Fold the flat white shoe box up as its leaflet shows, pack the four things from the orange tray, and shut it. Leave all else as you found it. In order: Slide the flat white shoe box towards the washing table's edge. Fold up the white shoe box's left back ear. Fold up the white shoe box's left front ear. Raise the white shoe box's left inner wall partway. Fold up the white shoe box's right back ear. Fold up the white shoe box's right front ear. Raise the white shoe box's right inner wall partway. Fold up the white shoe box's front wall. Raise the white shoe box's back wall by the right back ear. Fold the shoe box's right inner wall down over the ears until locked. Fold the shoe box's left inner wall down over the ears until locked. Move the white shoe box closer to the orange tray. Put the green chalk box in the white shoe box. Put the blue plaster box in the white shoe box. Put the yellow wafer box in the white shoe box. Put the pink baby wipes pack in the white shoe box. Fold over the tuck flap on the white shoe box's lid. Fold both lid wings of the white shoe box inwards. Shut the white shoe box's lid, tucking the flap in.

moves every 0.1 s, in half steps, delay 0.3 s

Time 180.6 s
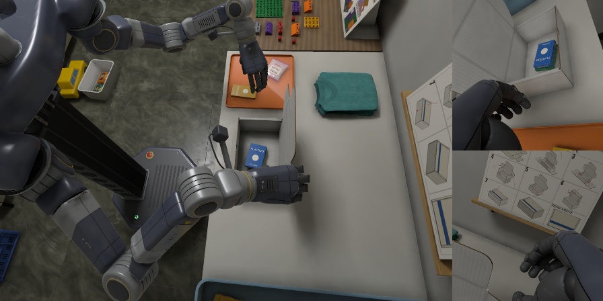C567 R518646293530589534595471491026t515526624i521567625m504567625r487568622l473570609e429658240 L501692397501600500476500597073t515497625i521410626m504409625r487409621l473411609e432677439

L487510516499536502500
L488512514500536500500e513474513
L489520512500534500500e508464524
L487548516500522500500e494482521
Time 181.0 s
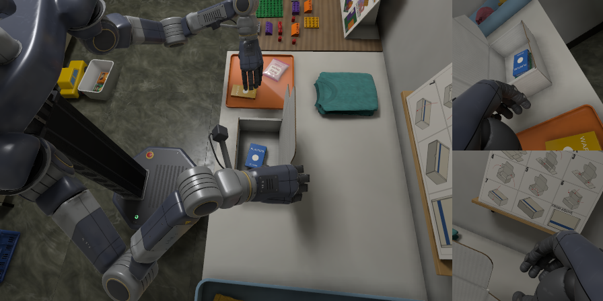C567 R518646293530589534595471491026t515526624i521567625m504567625r487568622l473570609e429658240 L498694401500600500499500600073t515497625i521410626m504409625r487409621l473411609e435674441

L487572516e481512506
L491554509500502500500
hold
hold
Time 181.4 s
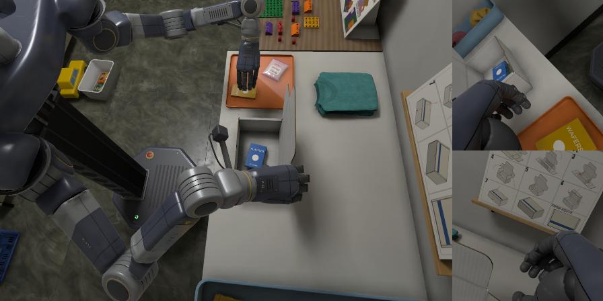C567 R518646293530589534595471491026t515526624i521567625m504567625r487568622l473570609e428658240 L496702404500600500520500598073t515497625i521410626m504409625r487409621l473411609e433671444

hold
hold
hold
L498498499
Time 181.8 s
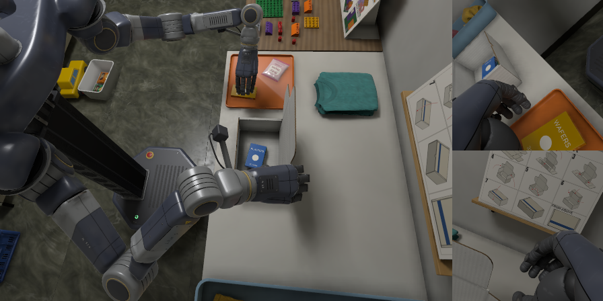C567 R518646293530589534595471491026t515526624i521567625m504567625r487568622l473570609e429658240 L496707405500600500520500598073t515497625i521410626m504409625r487409621l473411609e432672444

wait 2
L497538501
L499574502
L499572502
L497548501
L496524498
